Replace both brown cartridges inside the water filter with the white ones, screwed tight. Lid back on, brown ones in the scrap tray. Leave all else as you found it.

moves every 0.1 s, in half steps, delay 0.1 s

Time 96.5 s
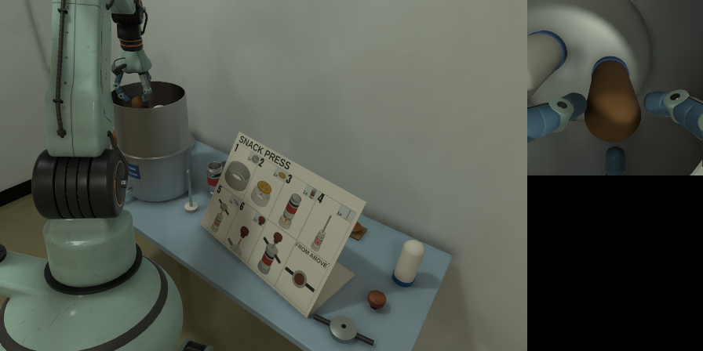C535 R406609504496600503446495584054t500465646i531517647m470518646e423514422

R502500499495618506500
R500500500495616506500
R498502501494618505500i501502500
R498502501495618504500
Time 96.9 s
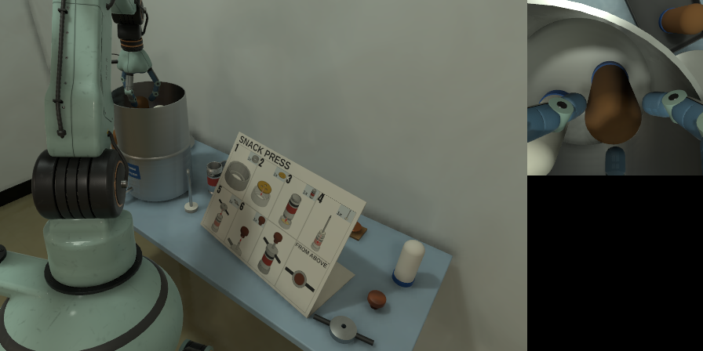C535 R406609504495600503530498595053t500465646i529516647m470518646e424514423

R500500500495616504500i501502500
R500500500496616505500
R500500500496616505500
R500500500495614506500
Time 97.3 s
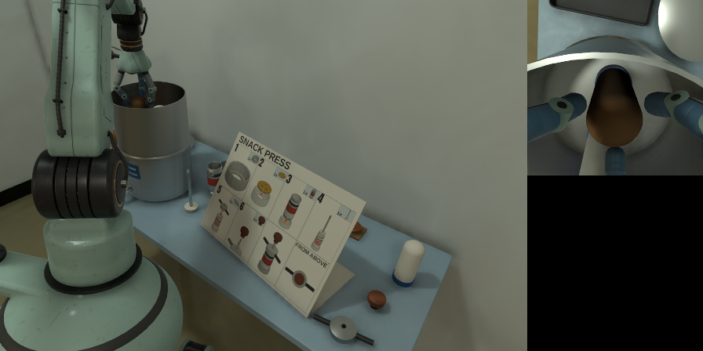C535 R406609504495600504593503537054t500465646i530518647m470518646e423514422

R500500500494618505500i500499500
R502502499494618505500
R500506500495616504500
R500508500495614504500
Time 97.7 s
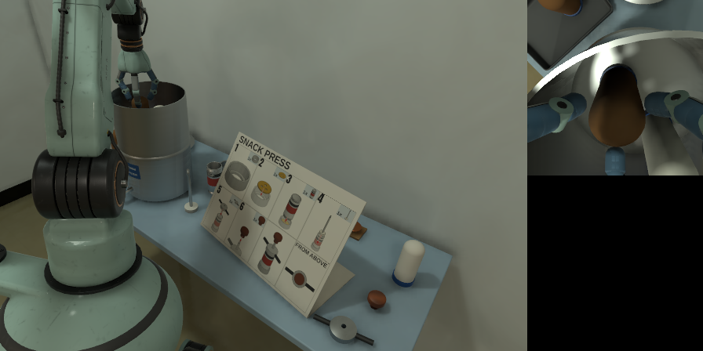C535 R406610504495600503588506452054t500465646i531517647m470518646e423514423

R500512500496600505500
R500514500498582504500t500504501i494497500m505497500
R500510500498548501500t500511501i489494500m510494500
Rt500511500m510494500
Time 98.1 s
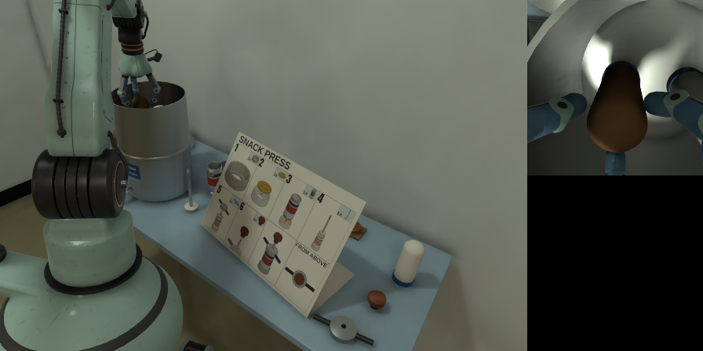C535 R406612504495600503537505407050t500467647i529516647m471517647e423515423

R498500501500502500500t500504498i492496497m507496497
R498502501t500513493i478488488m520488489
Rt500524487i466481478m532481479
R498500501500494500500t500526486i464481476m533481478
